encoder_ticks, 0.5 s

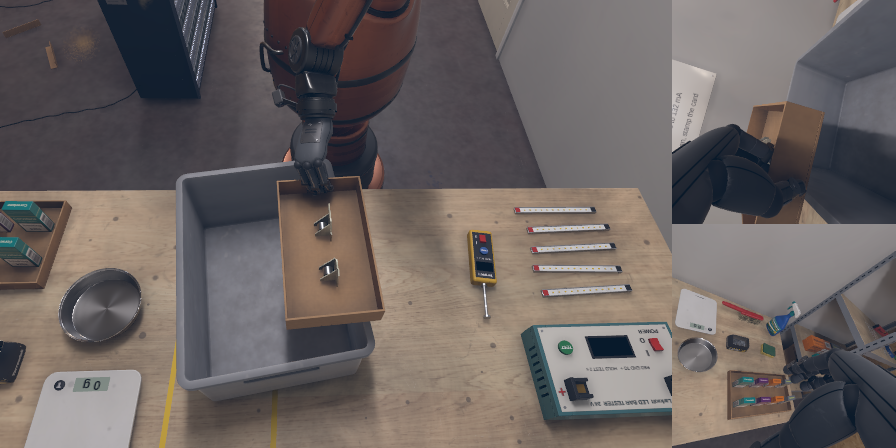R joints -44 35 -21 75 -28 48 37, 567 18 1454, 0 0 -100, 100 0 0, 81, tips 13 -10 103, 18 89 104, 3 90 105, -11 90 102. L joints 20 39 3 127 42 -58 -51, 458 354 1145, 3 38 -92, -87 -44 -21, 0, tips 14 -35 103, 17 -45 105, 3 -41 105, -10 -38 102. Torso joints 393. Camera 778 655 1734, -41 -33 -85, -68 73 5
1551,2448,1811,2905,1732,2598,2467,81,13,-10,103,18,89,104,3,90,105,-11,90,102,2271,2489,2087,3491,2526,1392,1467,0,14,-35,103,17,-45,105,3,-41,105,-10,-38,102,393

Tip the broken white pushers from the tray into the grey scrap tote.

1551,2448,1812,2902,1733,2602,2466,81,13,-10,103,18,89,104,3,90,105,-11,90,102,2205,2568,2162,3327,2597,1409,1485,0,15,-67,83,16,-23,93,4,-30,99,-9,-33,99,391
